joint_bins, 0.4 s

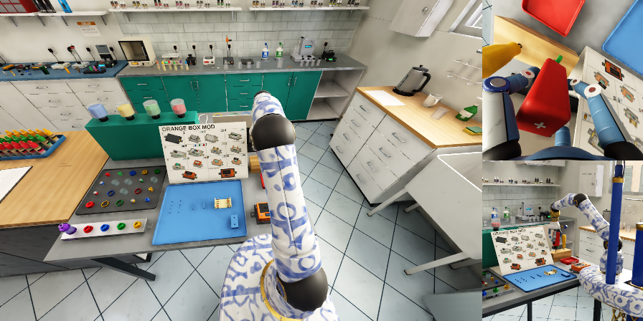R joints -15 40 -24 73 17 71 -98, 613 8 163, 0 1 -100, 3 100 1, 24, tips 0 -47 146, 4 5 145, -5 4 145. Torso joints 593. Base. Camera 20 144 717, 68 -6 -73, -9 -100 0

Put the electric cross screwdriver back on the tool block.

128 128 128 129 128 127 128 61 128 112 137 140 136 150 115 136 148 128 128 128 128
